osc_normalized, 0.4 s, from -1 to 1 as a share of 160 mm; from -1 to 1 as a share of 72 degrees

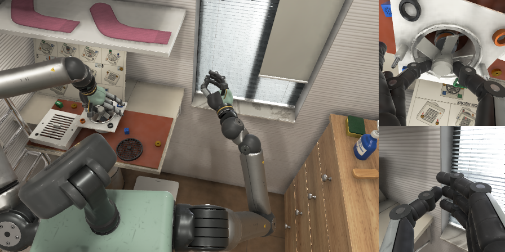R 635 -261 230, 95 30 10, 30 -95 7, 0, tips 0 -8 145, 23 2 146, 0 6 148, -23 2 146. L 575 164 106, 25 -3 -97, -2 100 -4, 25, tips 0 23 145, 23 -80 144, 0 -20 146, -23 -81 144. Base. Camera -184 -181 944, 63 -1 -77, 2 -100 2

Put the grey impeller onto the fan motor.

[-0.002, -0.001, 0.001, 0.000, 0.000, 0.000, 1.00, 0.000, 0.000, 0.000, 0.000, 0.000, 0.000, 0.000, 0.000, 0.000, 0.000, 0.000, 0.000, 0.012, 0.011, -0.019, 0.000, 0.000, 0.000, 0.84, 0.000, 0.000, 0.000, 0.000, 0.000, 0.000, 0.000, 0.000, 0.000, 0.000, 0.000, 0.000, 0.000, 0.000, 0.000]
